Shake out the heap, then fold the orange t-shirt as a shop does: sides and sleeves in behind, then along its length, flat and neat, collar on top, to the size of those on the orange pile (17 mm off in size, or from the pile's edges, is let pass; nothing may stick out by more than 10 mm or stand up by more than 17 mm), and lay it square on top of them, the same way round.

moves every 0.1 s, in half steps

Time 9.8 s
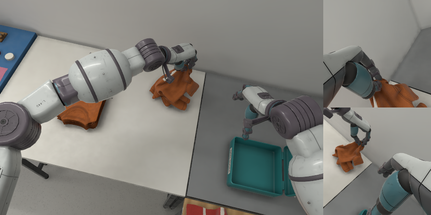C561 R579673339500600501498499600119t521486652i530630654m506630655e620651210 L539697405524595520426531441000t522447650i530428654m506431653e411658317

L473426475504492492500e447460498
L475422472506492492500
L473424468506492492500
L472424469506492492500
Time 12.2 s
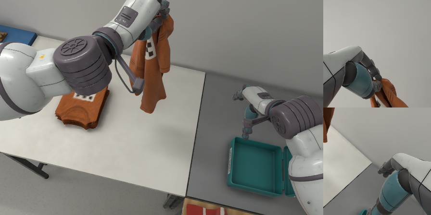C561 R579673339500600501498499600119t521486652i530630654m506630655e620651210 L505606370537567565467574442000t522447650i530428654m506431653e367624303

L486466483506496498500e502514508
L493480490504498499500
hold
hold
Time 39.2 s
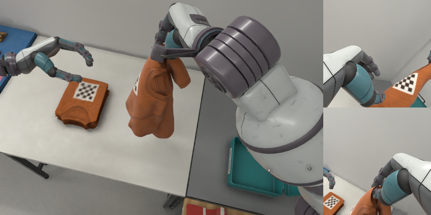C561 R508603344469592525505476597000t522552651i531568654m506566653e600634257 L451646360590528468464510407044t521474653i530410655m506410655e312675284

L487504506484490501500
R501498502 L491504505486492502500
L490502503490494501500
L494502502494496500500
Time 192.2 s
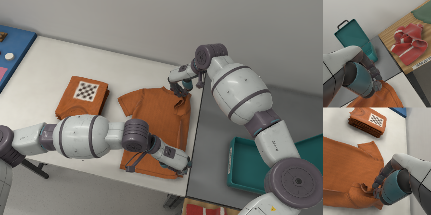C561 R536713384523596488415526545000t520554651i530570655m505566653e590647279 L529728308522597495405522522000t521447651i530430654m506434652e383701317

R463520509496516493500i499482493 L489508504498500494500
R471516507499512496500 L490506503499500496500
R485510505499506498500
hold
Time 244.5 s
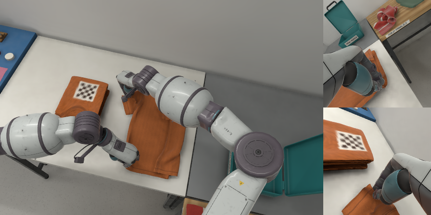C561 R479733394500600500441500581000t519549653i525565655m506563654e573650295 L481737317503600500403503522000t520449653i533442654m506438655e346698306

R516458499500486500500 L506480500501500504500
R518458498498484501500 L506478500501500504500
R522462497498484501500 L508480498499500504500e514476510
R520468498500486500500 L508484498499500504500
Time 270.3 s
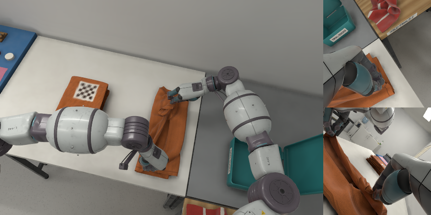C561 R530728383453587513413456478000t519549653i526563655m506563654e596685277 L501734313470595507407469521000t520449653i533442654m506438655e382679319

hold
L500500500
hold
hold
hold
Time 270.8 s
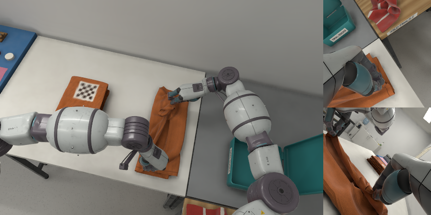C561 R531728383452587513413456476000t519549653i526563655m506563654e596685278 L501734313470595507407469521000t520449653i533442654m506438656e382679319

hold
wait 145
R488490502499504498500 L496498499
R478480505496508495500 L490494501499500498500
R471472507496510493500 L486490502498500494500
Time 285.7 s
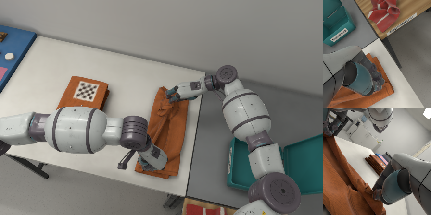C561 R528726383455588513411458481000t519548653i526563655m506563654e596684277 L500733313471596507407470521000t520449653i533442654m506438656e381679319

R465470509497512490500 L486488502498500494500
R461470510496514489500 L484490503498500494500
R459472509495514489500e497482505 L484490503498500494500e471500494
R457478509495514491500 L482492503498500494500e471500494
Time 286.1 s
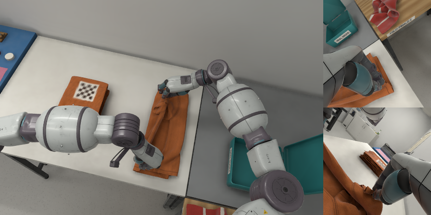C561 R521720385463592514407464490000t519548653i526563655m506563654e596679278 L497731314475597506406475522000t520449653i533442654m506438656e375680318

R457484509495516491500 L483494505498500494500
R455492510493518490500 L482500503498500494500
R451500511493518490500 L482502503498500492500
R445506513493520490500 L480502504498500492500
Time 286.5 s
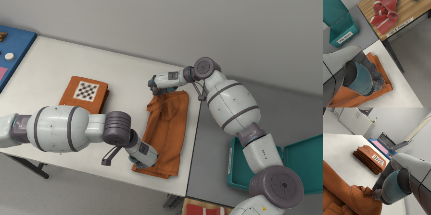C561 R510719388473595512404472506000t519548653i526564655m506563654e593675281 L493731315481598504404480522000t520449653i533442654m506438656e369682316

R442508514491522490500 L480500504498500492500
R442508514491522490500 L480500504498500492500
R441512512491522490500 L480504504498500494500
R443512513491522492500 L480504504498500494500
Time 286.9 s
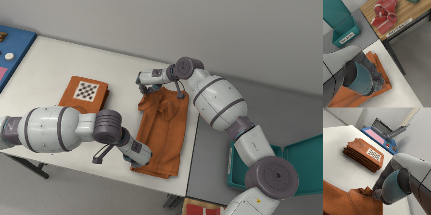C561 R497721390482598508405480523000t519549653i526564655m506563654e589670286 L489731315486599503404486522000t520449653i533442654m506438656e362685314

R447510512492520494500 L482502503498500494500
R457508511494516494500 L484500503498500494500
R467506508494514494500 L490502501
R482504503 L494502500499500498500
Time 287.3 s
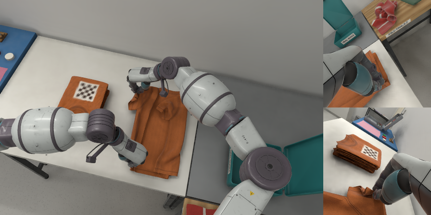C561 R488723393487599504407486535000t519549653i526564655m506563654e583665290 L486732316489599502403489522000t520449653i533442654m506438656e357688312

hold
hold
hold
hold
hold
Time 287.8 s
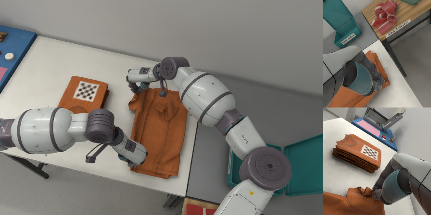C561 R489723392487599505408486535000t519549653i526564655m506563654e583664291 L486732316490599502403489522000t520449653i533442654m506438656e357688312

hold
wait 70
R506498498503494503500 L503500501
R511496496507488508500 L504498501501500502500
R519494494508482512500 L506498498e508486504
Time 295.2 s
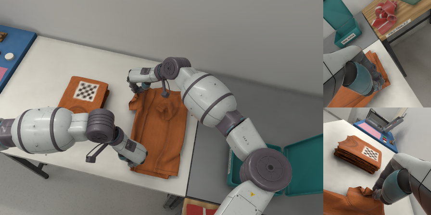C561 R489722392484598507406483531000t519549653i526564655m506563654e584666290 L486731316489599502403489522000t520449653i533442653m506438655e357688312

R521494493509480514500 L508498498501500502500
R524492495511478515500 L506498498501500504500
R525492494512474517500 L506498500
R525494492512474517500 L508498500501500502500
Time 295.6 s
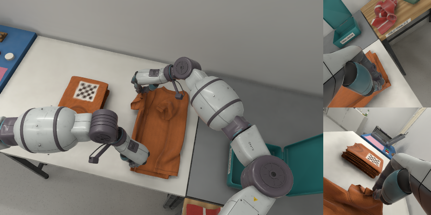C561 R494720391472595511405470513000t519548653i526563655m506563654e587674287 L488731316487599503403487522000t520449653i533442653m506438655e359685313

R527494494512474517500 L508498500501500504500
R525492492512474517500 L506496500
R525492494510474518500 L506496498501500502500
R522494495509476514500 L506498498501500502500
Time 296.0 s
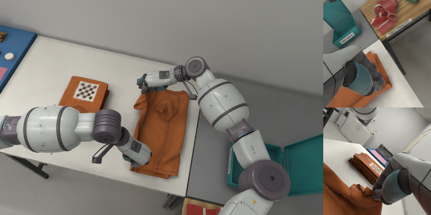C561 R499718389457589513410458491000t519548653i526563655m506563654e588681286 L489730315485599504404485522000t520449653i533442653m506438655e362684314

R520496496508478512500 L506500498501500504500
R515496495507482510500 L504500499
R513498496505486509500 L504498499
R506498498504492505500
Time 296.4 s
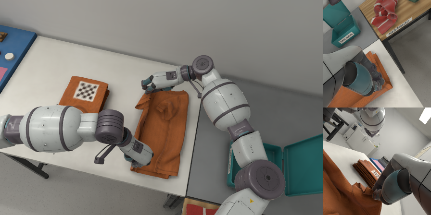C561 R503717388448585512416452477000t519548653i526563655m506563654e587685287 L490730315483599504404483522000t520449653i533442653m506438655e364683315

R500500500
hold
hold
hold
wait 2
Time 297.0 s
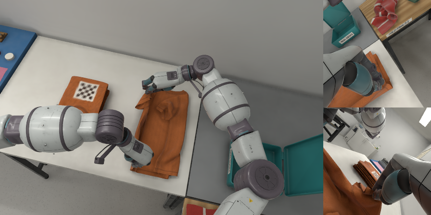C561 R503717388448584512416451475000t519548653i526563655m506563654e587685288 L490730315483599504404483522000t520449653i533442653m506438655e364683315

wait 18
Li496514494
hold
hold
hold
hold
R514500498 L504502499501500502500
R528502496 L510504497499500504500
R538502494 L516504497500500506500
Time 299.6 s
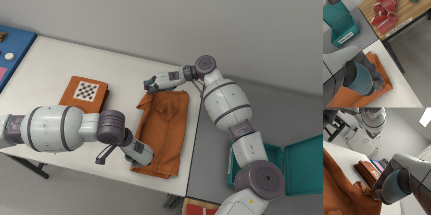C561 R505717388448584512416451475000t519548653i526563655m506563654e588685287 L491730315482598504404482522000t520448653i532441654m506438656e365683315

R544504493 L518504497502500506500
R544504493 L518506497502500506500
R541504491e512506490 L518506497502500506500
R539508492e511510488 L518506497502500506500
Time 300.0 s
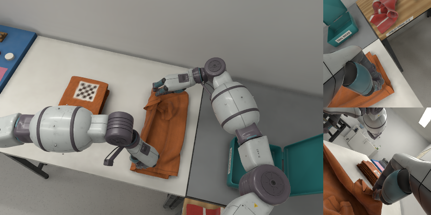C561 R514718386447584512416451475000t519548654i526563655m506563654e591685283 L494731314478597505405478522000t520448653i532441654m506438656e371681317

R540514494 L517506495502500508500
R537518493 L517506495502500506500
R534522494 L515504495502500506500
R530520495 L512504498
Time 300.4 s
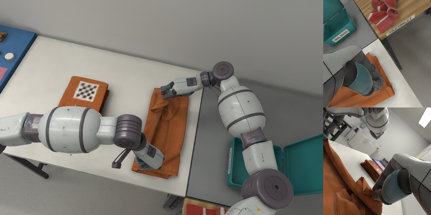C561 R523722385447584512416451475000t519548654i526563655m506563654e593687281 L498733313473596506406472522000t520448653i532441654m506438656e377680318

R524516495 L510502499501500504500
R514510498 L506502498
hold
hold
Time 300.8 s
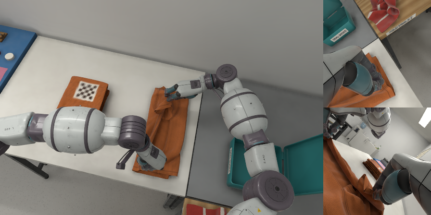C561 R526724384447584512416451475000t519548654i526563655m506563654e594688280 L499733313471595507407470521000t520448653i532441654m506438656e380679318

hold
hold
hold
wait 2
R504504499 L502502499
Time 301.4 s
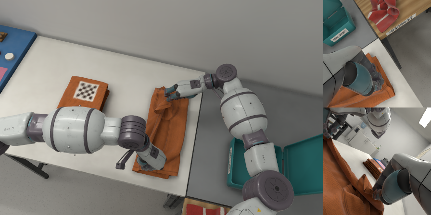C561 R526724384448584512416451475000t519548654i526563655m506563654e594688280 L499733313471596507407471521000t520448653i532441654m506438656e379679318

R510510497 L506504498501500502500
R515516495501498502500 L510506497
R517520495 L512508498501500504500
R517522495499498503500 L512510498e520492502
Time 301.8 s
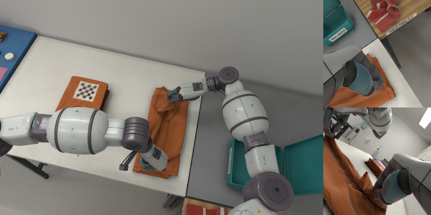C561 R530728383447584512417451475000t519548654i526563655m506563654e594689279 L501735313469595507408468521000t520448653i532441654m506438656e382679319

R517520495499498504500 L511508496501500504500
R517518495 L510508497
R517518495501498502500 L510508497501500502500
R513516496 L508508498501500502500
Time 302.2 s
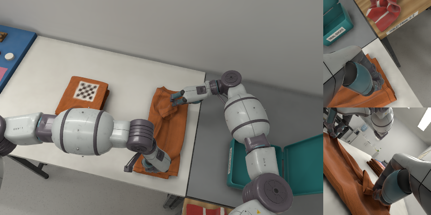C561 R533731382445582511418449473000t519548654i526563655m506563654e594691278 L503736312468594508408467521000t520448653i532441654m506438656e385678319

R510514497 L506506498
L504502499
R502502499
L500500500
hold
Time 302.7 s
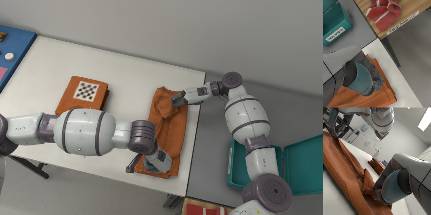C561 R534733382444582511418449473000t519548654i526563655m506563654e595692278 L504737312467594508408466521000t520448653i532441654m506438656e387678319

hold
R502502499503498501500 L502500499
R504504499505496503500 L504502499
R508506498505494503500 L506502498
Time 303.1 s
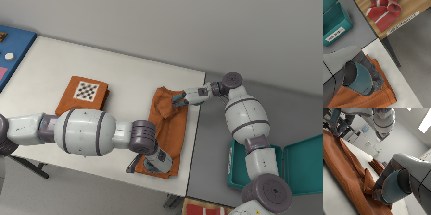C561 R535734382443582512420448471000t519548654i526563655m506563654e594692278 L504737312467594508408466521000t520448653i532441654m506438656e387678319

R510508497507494502500 L508502500
R508508498507494502500 L508502500
R508508498505494503500 L508504498
R506508498505494503500 L506504498
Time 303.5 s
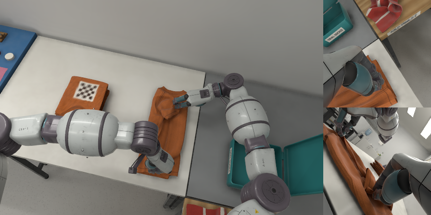C561 R536735381441580513422448464000t519548654i526563655m506563654e594693279 L506738312467594508408466521000t520448653i532441654m506438656e389679319

R506508498504496501500 L504502499
hold
hold
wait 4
L502500499
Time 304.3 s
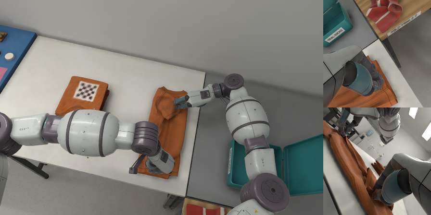C561 R537736381441580513423449463000t519548654i526563655m506563654e594694279 L506738312467594508408466521000t520448653i532441654m506438656e389679319

hold
L500500500
R500498500t505522492i503486494m500496497 L498500501t504482492i497510495m501506495
Rt503512496i503493497m500499499 L496498501t503491497i498501499m500503497
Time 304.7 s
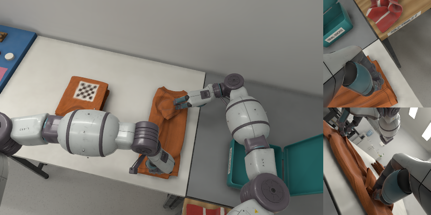C561 R537736381441580513423449463000t519548654i526563655m506563654e594694279 L507738312467594508408466521000t520448653i532440654m506437656e389679319

R497496499t502500499i503506500m500506500 L496496501t502502500i499493501m500496498
R497494499t502502500i502502500m500503501 L496496501t502502501i499495501m500498499
R498492501t502498500i502505500m500506501 L496494501t503506501i499492501m501494499
R500492500t502498500i501503499m500503500 L496492501t502503501i499498500m500497501
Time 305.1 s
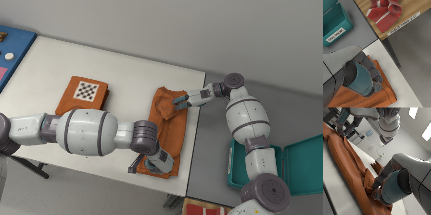C561 R537735381441580513423449463000t521548653i530568655m506568655e594693279 L506737312467594508408466521000t521450653i530433655m506434654e388678319

R502486499500502500500t502494500i501507499m500505500 L498490501t501505500i500496499m500495500
R504480499499506498500t500499500i500501500m500501500 L500484500498496501500t500501500i500499499m500499500
R506472498496510495500t499497500i499503501m500503500 L504476499497492497500t500504500i500496500m500496500
R509464495493514492500t499498500 L504470499498490494500t500502500i500498500m500499500
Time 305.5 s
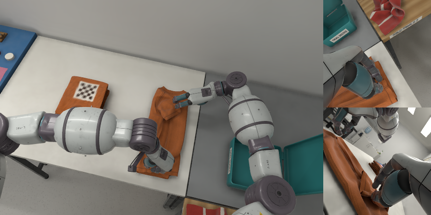C561 R538730381444582515419450468008t521544653i530572655m506572654e596691276 L506733312469595505407468518005t521455653i530429655m506429654e388677319

R511458495493518490500t500494500i500505500m500506500 L502466499498490494500t500505500i500495500m500496500e489484499
R511456495494518487500t500499500i500501500m500501500 L504462501496488493500t500501500i500499500m500499500e491482499
R513454496495518489500t500497500i500503500m500503500 L506462500496488493500t500504500i500496500m500496500
R511458496495518489500t500499500i500501500m500501500 L504466501496488493500t500501500i500499500m500498500
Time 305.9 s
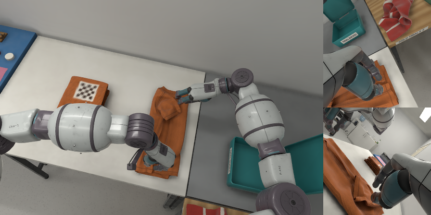C561 R540721380453586517412456480014t521541653i530575655m506575654e601684270 L507725311472596501405472511011t521457653i530427654m506427654e386674319

R510468497493516492500t500495500i500504500m500505500 L502472499496490495500t500505500i500495500m500495500
R508472498496512493500t500493500i500507500m500507500 L502476499499492496500t500507500i500493500m500493500
R504484501t500491500i500509500m500508500 L502486499t500510500i500490500m500490500
R502494499i500506500m500506500
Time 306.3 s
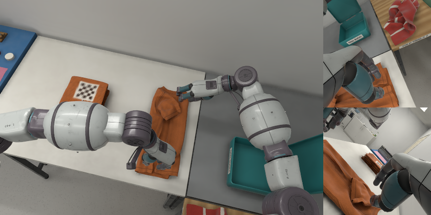C561 R542716379459589518409460490031t521533653i530584655m506583654e604680267 L508720311475597498403475506029t521466653i530417654m506417654e384673319

hold
L501502502
hold
hold
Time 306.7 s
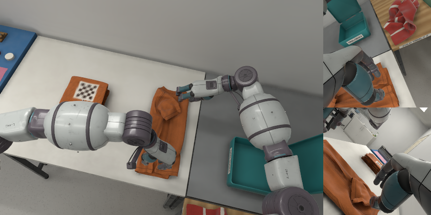C561 R542716379459589518409460490034t521531653i530585655m506585654e604680267 L508721311475597498403475506034t521469653i530415654m506414654e384673319

R493502498497508497500 L498500501499494498500
R486504496494516494500 L496502501499490496500t500501500
R479504494492522494500 L494500500499488496500
R477504493490526495500 L494500500497486497500
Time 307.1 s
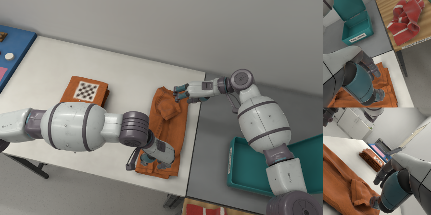C561 R539717378465592518407464503034t521531653i530585655m506585654e606679264 L507721311478597496403478499034t521469653i530415654m506414654e382673319

R475506493489528493500 L494500502497486497500
R474506491489530491500 L494502502499484496500i500499500e482494497
R472504492489532491500 L494502500499484496500
R470506491488532489500 L494500500499484496500
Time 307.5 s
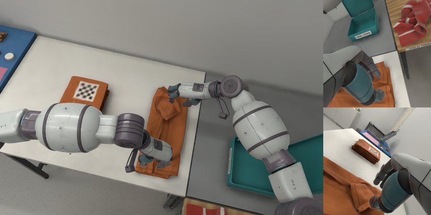C561 R534718377475596517408472528034t521531653i530585655m506585654e608676259 L506721311481598492403480488035t521469653i530414654m506414654e378673318

R470508491488534489500 L492500500498482494500
R468508491488534489500 L492502500498480494500t500501500m500499500
R470508491486534490500 L492502502499480496500
R470508492489532491500e498482501 L492502502499480496500
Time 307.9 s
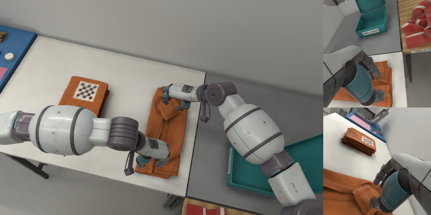C561 R527720375487599511417483553034t521531653i530585655m506585654e609671257 L504721311486598488405483473036t521470653i530414654m506414654e374674317

R473510494491530490500e499488503 L492500500498480494500
R475512495491528492500e494484508 L492500500498480494500t500501500i500499500m500499500e478502496
R480512496489526493500 L490504501496480495500e482498495
R482506497492522494500 L492498502498480494500
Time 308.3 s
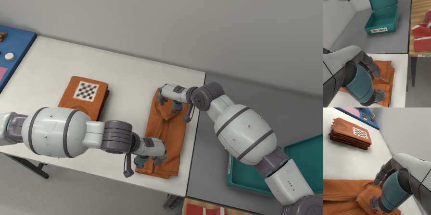C561 R523723373494600505429492570034t521531653i530585655m506585654e608667259 L503721312492598484410486459038t521471653i530413654m506413654e370673316

R487516493494518494500 L491504499499480496500
R491514499496514495500 L492502500498478494500
R493520498497510497500 L492502500498478494500
R496526499497506497500 L492502500496480495500
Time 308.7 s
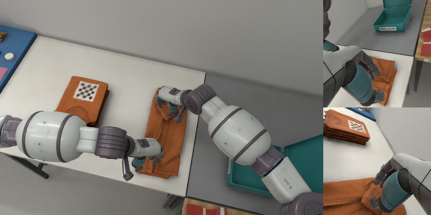C561 R521727373498600502436497577034t521531653i530585655m506585654e607665261 L501722311499598482417489445038t521471653i530413654m506413654e366674315

R497532499497506497500 L492502500497480497500
R499536498497506499500 L492502500499480496500t501501500i500499500m500499500
R499536498497506499500 L492502500499480496500
R500534500 L492502500498480494500
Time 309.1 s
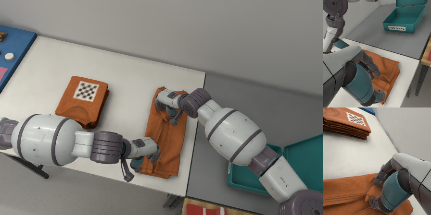C561 R521734372499600500439499579034t521531653i530585655m506585654e606666262 L500722311505598481426491433039t521472653i530412654m506412654e363675315

R498528501499502498500 L491502499498480494500
R498518501 L492502500499482496500t500501500e491498497
L494502500499482496500e495496497
L494500500499482496500
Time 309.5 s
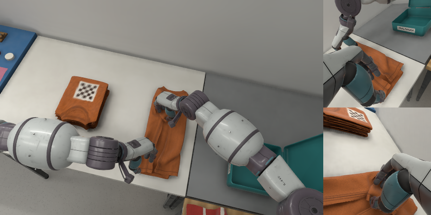C561 R520737372500600500440500580034t521531653i530585655m506585654e606667263 L498723311511598481436493423040t521472653i530412655m506412654e360676314

R501492497500502500500 L494502500499484496500
R501484497498504501500i500501500e501504497 L494502500499486496500t500501500i500499500m500499500
R501472497497504499500 L494502500497486497500
R501464497497504499500t500499500m500501500 L494502500497486499500
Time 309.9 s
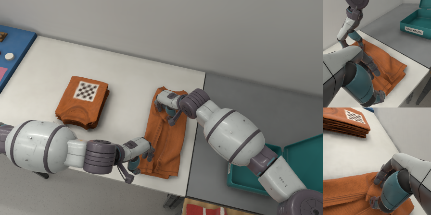C561 R521733372500600499442501581035t521530653i530586655m506585654e606667262 L497723312516597481445493417042t521473653i530411655m506411654e359677313

R501456496497506499500 L496500499499488498500
R503456495496506499500 L496500499499488498500
R501462497496504499500 L496502499499490498500
R501472497498504501500 L497502499499492498500
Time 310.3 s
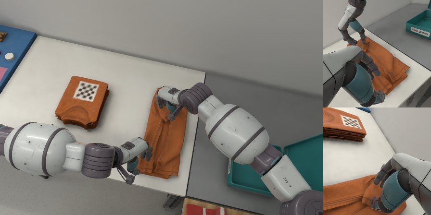C561 R521725371501600497445503583036t521530653i530586655m506586654e606663262 L496723311519596482451493413042t521473653i530411655m506411654e358678313

R499484498 L498500501
hold
hold
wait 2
R503500501 L502500499 B500501500
